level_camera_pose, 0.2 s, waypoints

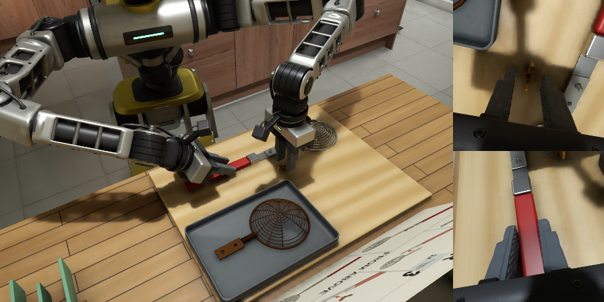R -28 576 559, 68 64 36, 48 -1 -88, 23. L 105 568 562, 0 100 0, -48 0 87, 29. Base. Camera 1468, -3 69 73, 100 5 0
R493644390568564536548499412023 L526642391500600500452500587029 B500500500

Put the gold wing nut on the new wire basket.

R493645390567564536548499412000 L526643391
